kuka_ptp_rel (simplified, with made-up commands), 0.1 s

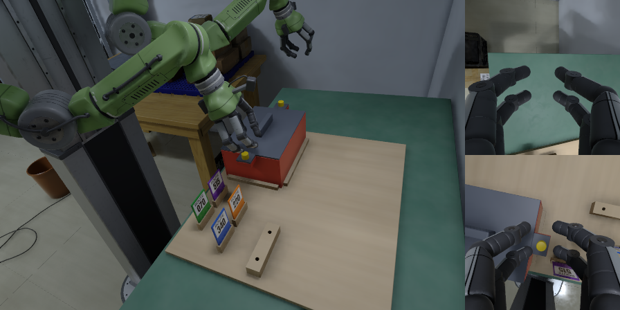R joints -46 -36 82 67 135 112 -101, 407 88 171, 35 14 -92, 33 -95 -2, 26, tips 18 -22 147, 18 20 146, -18 22 146, -18 -22 146. L joints 60 -25 76 63 145 108 -89, 326 618 187, 22 37 -90, 97 5 25, 30, tips 18 23 146, 18 -23 147, -18 -23 146, -18 23 147. Torso joints 813. Base. Camera 732 -378 565, -50 62 -60, 84 53 -16

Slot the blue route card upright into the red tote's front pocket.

R: PTP_REL {A1 1.51, A2 -0.47, A3 -0.27, A4 1.08, A5 0.99, A6 0.61, A7 2.10}
R: GRIP(29.3)
L: PTP_REL {A1 -0.04, A2 0.05, A3 -0.04, A4 -0.05, A5 -0.01, A6 -0.03, A7 0.04}
L: GRIP(29.9)
